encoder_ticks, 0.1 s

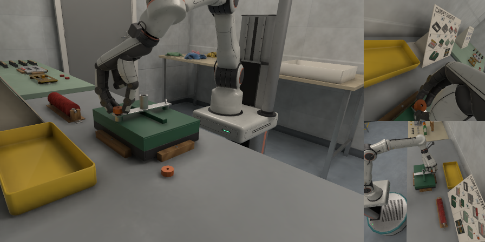R joints -20 26 78 -65 93 66, 691 95 936, -2 0 -100, 42 -91 0, 20, tips 21 45 176, 34 87 178, 8 85 177, -14 58 83, -30 58 75. Torso joints 362. Camera 1016 686 1145, -65 -67 -35, -73 68 4
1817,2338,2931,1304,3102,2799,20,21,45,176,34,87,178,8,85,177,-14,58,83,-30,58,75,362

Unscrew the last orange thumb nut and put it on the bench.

1842,2242,3065,1400,2850,2703,5,22,56,173,33,80,176,9,82,176,-15,59,80,-30,59,72,361
